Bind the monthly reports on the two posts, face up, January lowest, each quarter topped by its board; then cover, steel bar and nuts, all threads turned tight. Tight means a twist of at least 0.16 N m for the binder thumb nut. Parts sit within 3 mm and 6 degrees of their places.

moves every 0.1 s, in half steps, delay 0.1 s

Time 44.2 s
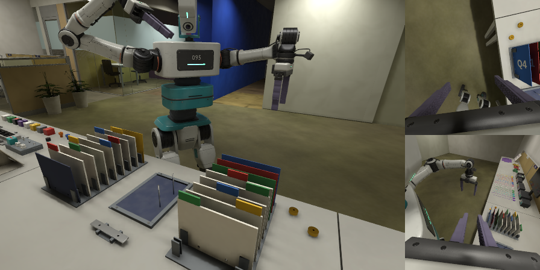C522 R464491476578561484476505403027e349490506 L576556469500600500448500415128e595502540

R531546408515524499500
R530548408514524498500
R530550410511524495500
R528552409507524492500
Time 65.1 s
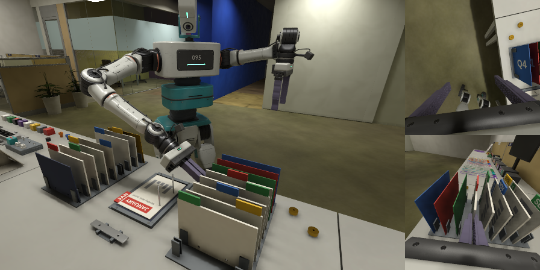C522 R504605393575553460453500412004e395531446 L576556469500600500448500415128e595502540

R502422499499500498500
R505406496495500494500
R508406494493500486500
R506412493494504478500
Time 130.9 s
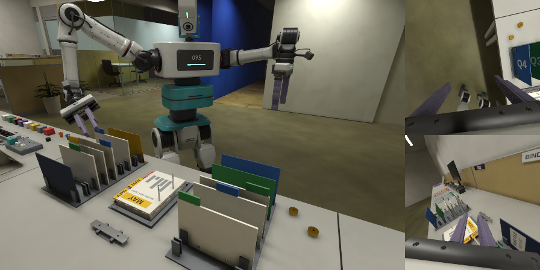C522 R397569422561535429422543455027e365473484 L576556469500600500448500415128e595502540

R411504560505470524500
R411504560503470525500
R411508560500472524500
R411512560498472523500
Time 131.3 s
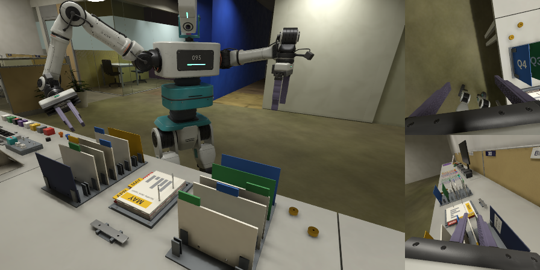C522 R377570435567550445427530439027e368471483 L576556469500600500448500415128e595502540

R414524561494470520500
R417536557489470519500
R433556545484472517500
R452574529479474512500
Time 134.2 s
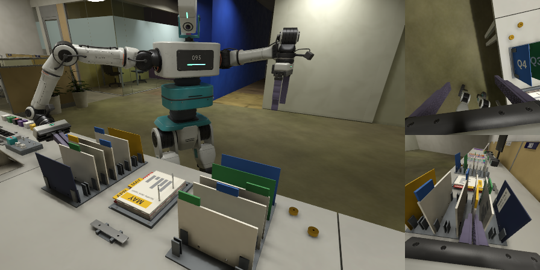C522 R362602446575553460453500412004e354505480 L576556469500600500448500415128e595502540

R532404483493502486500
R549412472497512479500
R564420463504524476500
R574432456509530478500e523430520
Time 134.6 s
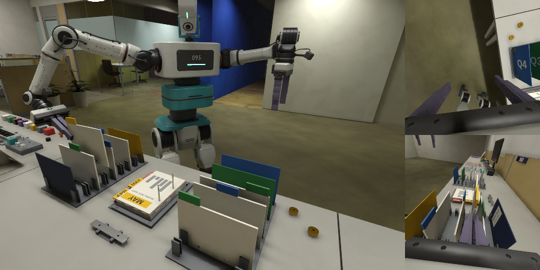C522 R369582442577546456449502414004e358489482 L576556469500600500448500415128e595502540

R579442451513530481500
R581452446514528482500
R580460440514530482500
R581470437515530484500
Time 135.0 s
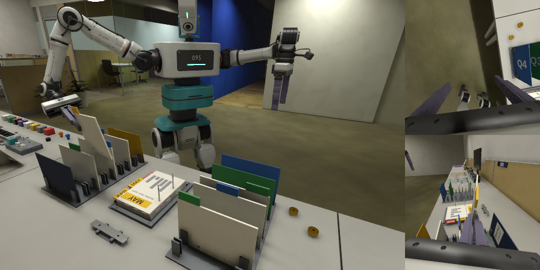C522 R386570432571541443432518429004e364474486 L576556469500600500448500415128e595502540

R581476437515530484500
R583480436515530484500
R583484436516530483500
R584488438517528481500
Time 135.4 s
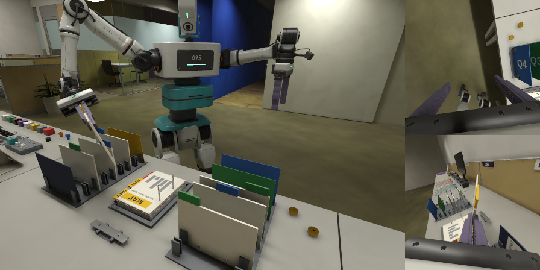C522 R404564418561541432421533449004e369466489 L576556469500600500448500415128e595502540

R586492439516524477500
R589496440514522473500e480538472
R592502443513520472500e483552455
R595512448510518469500e483574442
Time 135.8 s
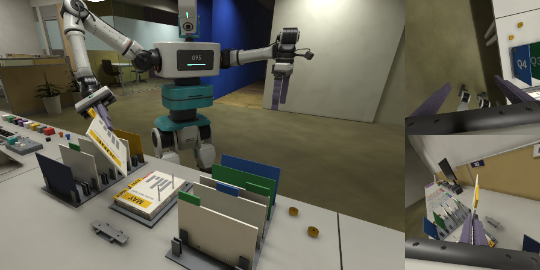C522 R423562405553541426420552471004e367469486 L576556469500600500448500415128e595502540

R595518457504516467500e481598436
R588524476502518466500e477620442
R579528494500520467500e467652463
R557526517500520467500
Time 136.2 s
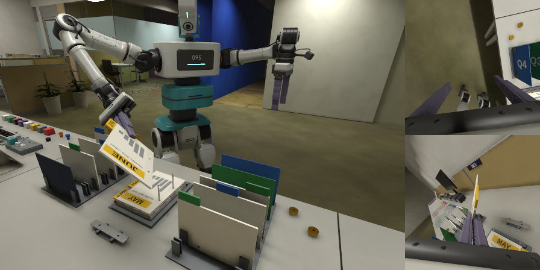C522 R444566397552534422431571484004e363488474 L576556469500600500448500415128e595502540

R535522536498520468500
R527522556496520469500e473688559
R524526575497522470500
R522526589495522471500
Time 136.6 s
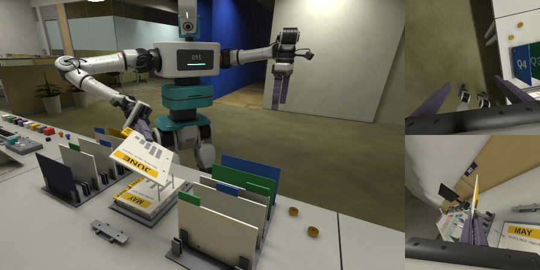C522 R453572405546521414448585494004e356527479 L576556469500600500448500415128e595502540

R514528595495524471500
R507538594496524473500
R501546586497526475500
R504560560497528475500e561588586
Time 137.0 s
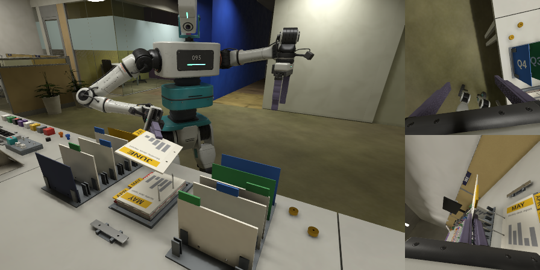C522 R457578425532510406467594499004e361559499 L576556469500600500448500415128e595502540

R507574530497528475500e572578563
R507580497498524472500
R503578474500522471500
R500552476500514482500
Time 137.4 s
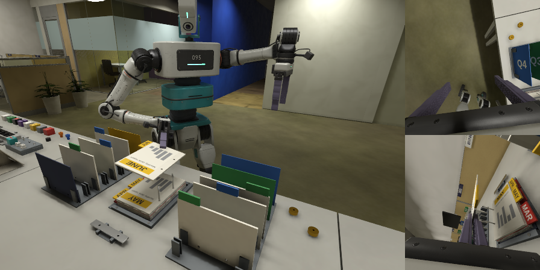C522 R457593432513503401487599501004e376577515 L576556469500600500448500415128e595502540

R499520489
R499502498502500499500
hold
hold
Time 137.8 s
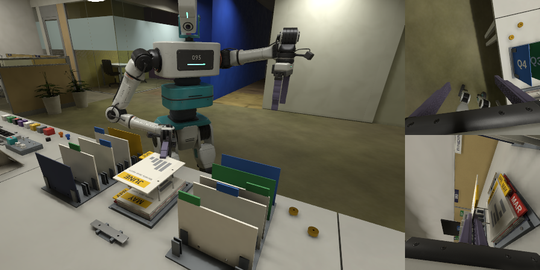C522 R458600429507503400495600503004e382581515 L576556469500600500448500415128e595502540

R500506500496502502500
R502512499
R503512501498502501500
R500510500
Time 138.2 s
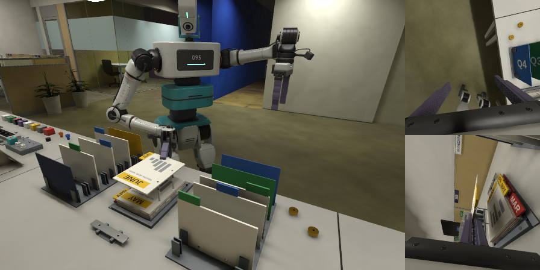C522 R458602429506502400495600502004e383581516 L576556469500600500448500415128e595502540

R500510500
R500510500
R500510500
R500506500
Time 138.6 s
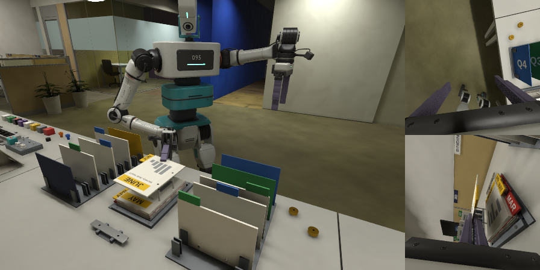C522 R458604429506502400495600502004e384582516 L576556469500600500448500415128e595502540

R500504500
hold
hold
hold
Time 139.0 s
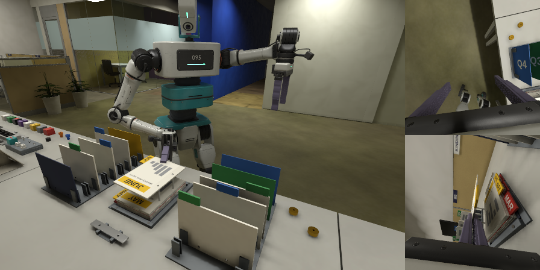C522 R458605429506502400495600502004e385582516 L576556469500600500448500415128e595502540

R500516500503500496500
R500534500508500494500
R499540498510502493500
R499536498512502492515
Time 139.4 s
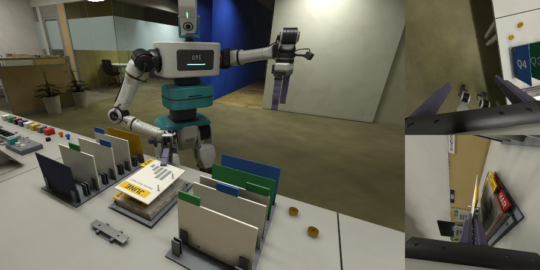C522 R458610429506506400498600506004e385582516 L576556469500600500448500415128e595502540

R500524500
hold
R500500500
hold
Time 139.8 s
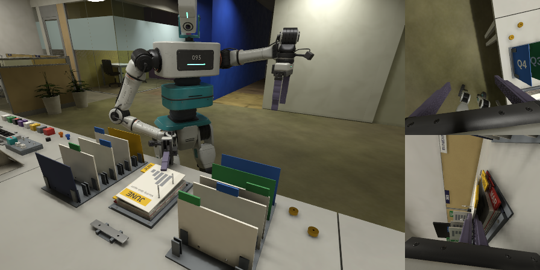C522 R458614429505511401501599511010e386583517 L576556469500600500448500415128e595502540

hold
Re496498491
Re492494469
Re489492448
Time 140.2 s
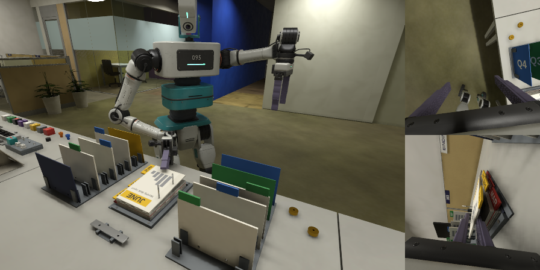C522 R458614429505510401501599510019e386583516 L576556469500600500448500415128e595502540

Re490488438
Re495486438
Re498486439
Re501486442
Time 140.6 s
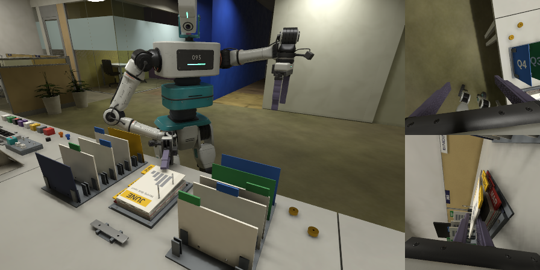C522 R458614429505510401501599510019e384581504 L576556469500600500448500415128e595502540

Re505486445
R498498514e502490466
R495496531
R492494544
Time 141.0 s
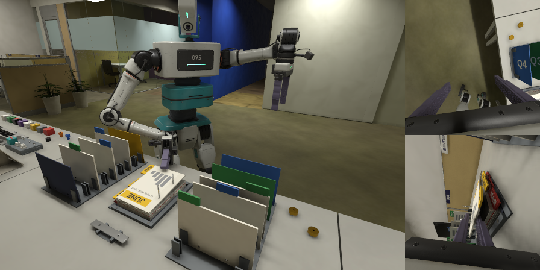C522 R457614431505510401500599510019e385578493 L576556469500600500448500415128e595502540

R494494547500500500508
R501476520498492505500
R511452481493484514500
R519430475490478520500
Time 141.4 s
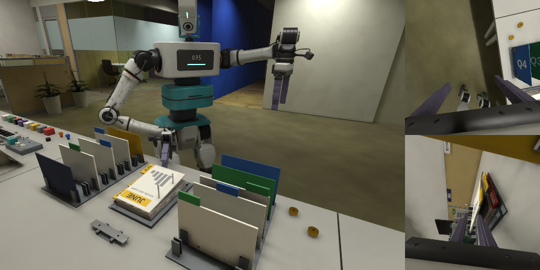C522 R457610437509510401497599510027e382577495 L576556469500600500448500415128e595502540

R523420498491474522500
R522420523491472522500
R516422539488470521500e457448474
R513440542489468519500e458442476
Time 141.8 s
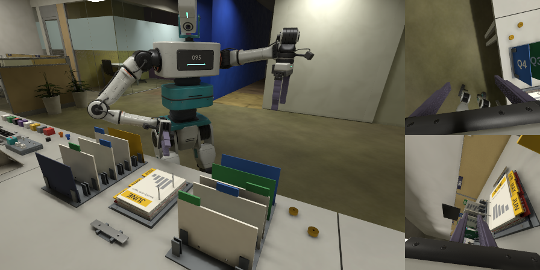C522 R461593438527506404480598501027e374568489 L576556469500600500448500415128e595502540

R515452537490466516500
R517470541489466514500
R516486548488466512500
R512498554490466511500
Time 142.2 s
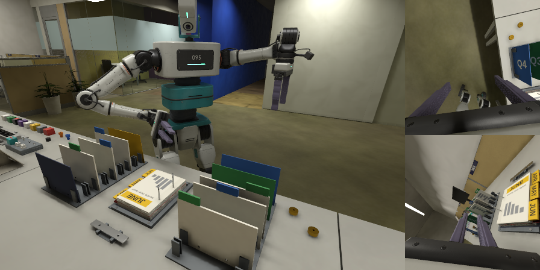C522 R464584448550504413469594486027e365555484 L576556469500600500448500415128e595502540

R508506563490466511500
R498510570489466514500
R486508573489466514500
R473502573491466513500
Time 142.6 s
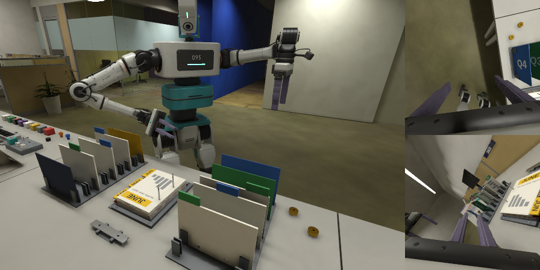C522 R465585462570503428466589471027e360546483 L576556469500600500448500415128e595502540

R460494570492466515500
R447484570493466517500
R437476568492468520500
R429468560492470521500
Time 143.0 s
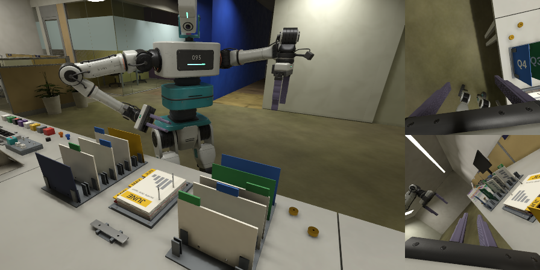C522 R455583477585510448464583457027e355527481 L576556469500600500448500415128e595502540

R420462551491474524500
R411464536488476526500
R404470521488478526500
R399478511486480527500e542400491
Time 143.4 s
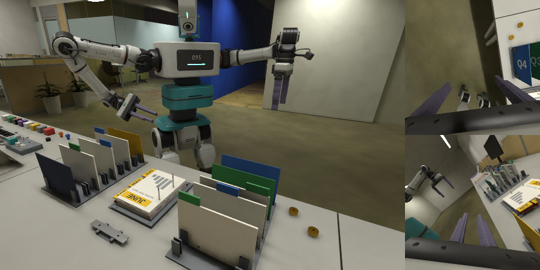C522 R436576487590524465459572444027e358499476 L576556469500600500448500415128e595502540

R395486503482482528500
R392492501480484527500
R391498503480484527500
R391502508480486527500
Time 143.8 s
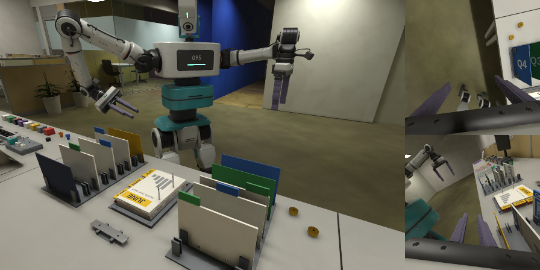C522 R413573489588539473454554430027e367481475 L576556469500600500448500415128e595502540

R390504510477488526500
R391512514474490525500
R395520517472492524500
R413542517471494523500
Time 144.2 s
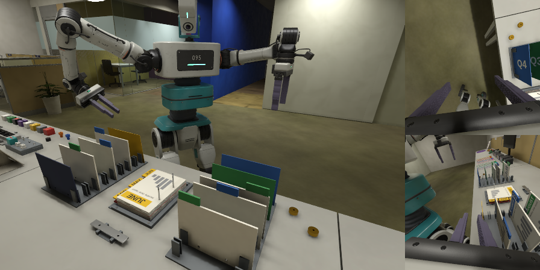C522 R389574492581552473452531418027e367479476 L576556469500600500448500415128e595502540

R438568518469494519500
R475590508469496515500
R508600494471500509500
R517574490480502505500
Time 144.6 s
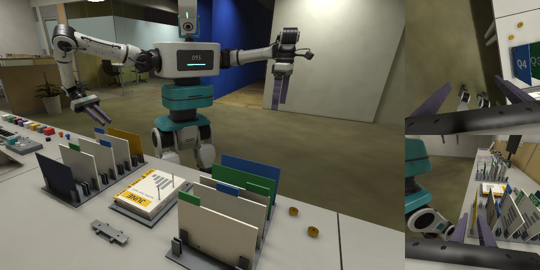C522 R379589494576554464453506412027e358493479 L576556469500600500448500415128e595502540

R511530495
hold
R500500500
hold
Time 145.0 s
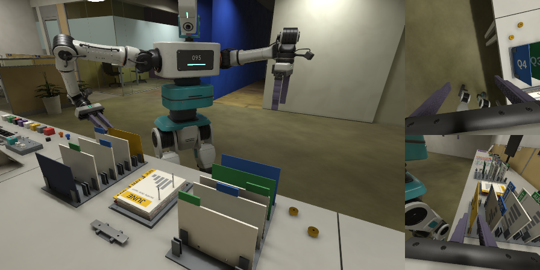C522 R381596493575553460453500412027e355502480 L576556469500600500448500415128e595502540

hold
R512518492
R523536487
R526542485
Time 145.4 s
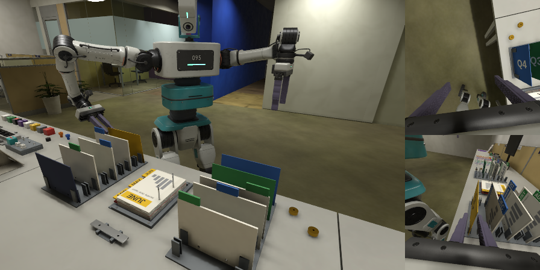C522 R382599492575553460453500412027e355502480 L576556469500600500448500415128e595502540

R522538485
R514524491
hold
hold
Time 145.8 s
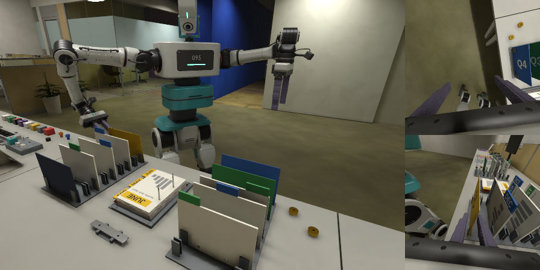C522 R386605490575553460453500412027e354507481 L576556469500600500448500415128e595502540

R500500500500500500473
hold
hold
hold
hold
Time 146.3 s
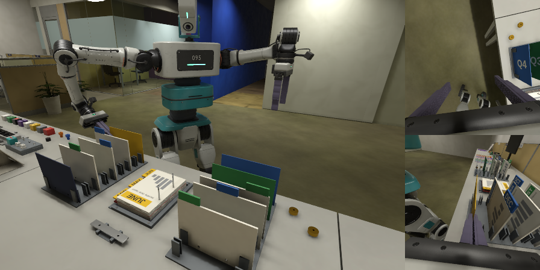C522 R386605490575553460453500412001e354507481 L576556469500600500448500415128e595502540

hold
R500492500
R500460500
R502426499
R514410493495500494500
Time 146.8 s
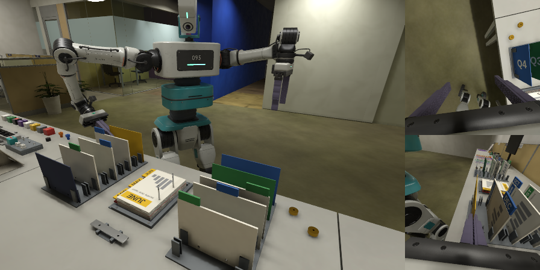C522 R386602490575553460453500412001e355503480 L576556469500600500448500415128e595502540

R531406485493500486500
R544410472507504481500
R554416461521510479500e539412499
R562424453527510478500
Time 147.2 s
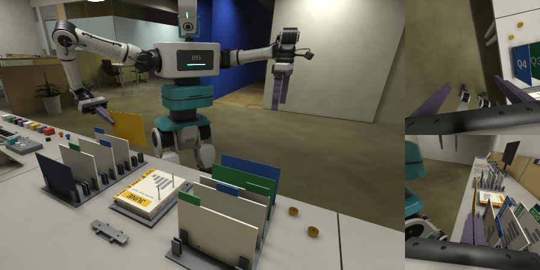C522 R392582486578547459451504413001e360487480 L576556469500600500448500415128e595502540

R565434445530510479500
R568448439533508480500
R572460433531508481500
R577472428530508479500
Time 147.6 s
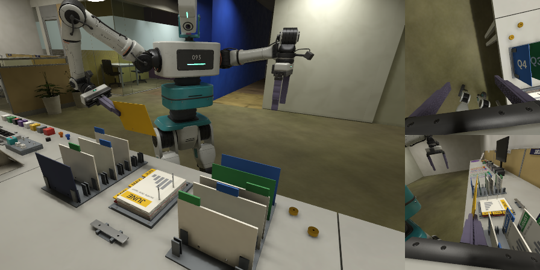C522 R406568475582545464448531421001e373469478 L576556469500600500448500415128e595502540

R578482427529508477500
R578490427529510477500
R578496427527514478500
R582502430526516476500e499518483
